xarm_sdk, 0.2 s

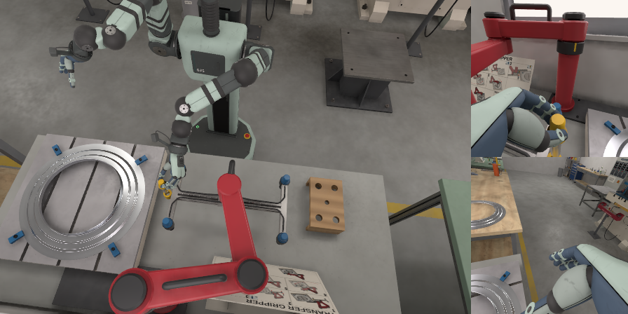R 440 -399 479, 51 -26 -82, -64 -75 -16, 81, tips 13 -10 103, 18 89 104, 3 90 105, -11 90 102. L 675 -31 298, 51 -56 -65, -71 -70 3, 16, tips 13 -23 105, 20 -51 106, 5 -52 105, -8 -36 47. Base. Camera 977 260 1201, -45 -6 -89, -19 98 3
right.set_servo_cartesian([439.7, -398.9, 478.9, -168.9, -33.2, -46.6])
right.set_gripper_position(850)
right.move_thumb(12.5, -10.3, 103.3)
right.move_index(17.8, 89.0, 104.3)
right.move_middle(3.3, 89.6, 105.3)
right.move_ring(-10.6, 89.9, 102.2)
left.set_servo_cartesian([674.6, -30.6, 297.8, 177.3, -49.2, -43.7])
left.set_gripper_position(168)
left.move_thumb(12.6, -22.9, 104.8)
left.move_index(20.0, -50.9, 105.9)
left.move_middle(4.7, -51.8, 105.0)
left.move_ring(-8.2, -36.2, 47.1)
base.move(0.0, 0.0, 0.0)

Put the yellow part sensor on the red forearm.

right.set_servo_cartesian([439.5, -399.1, 478.8, -168.9, -33.3, -46.5])
left.set_servo_cartesian([674.1, -30.1, 280.8, 176.8, -48.4, -43.3])
left.set_gripper_position(11)
left.move_thumb(14.2, -36.7, 100.9)
left.move_index(19.2, -43.0, 103.7)
left.move_middle(5.4, -48.0, 103.2)
left.move_ring(-8.1, -35.7, 47.5)
base.move(-0.1, -0.1, 0.0)
